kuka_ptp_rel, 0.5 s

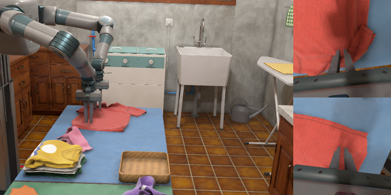R joints 81 40 -125 115 -117 58 -4, 466 -219 802, 0 0 -100, -100 0 0, 14. L joints 85 7 -126 101 -104 55 9, 486 -4 808, 0 1 -100, -100 0 0, 14. Torso joints 811. Base. Camera 756 -1936 1476, 1 95 -30, 100 0 3

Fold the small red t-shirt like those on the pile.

R: PTP_REL {A1 -0.46, A2 -0.06, A3 0.05, A4 -0.53, A5 -0.17, A6 -0.23, A7 -0.25}
L: PTP_REL {A1 -0.14, A2 1.08, A3 -0.40, A4 0.61, A5 -0.71, A6 -0.31, A7 -0.14}
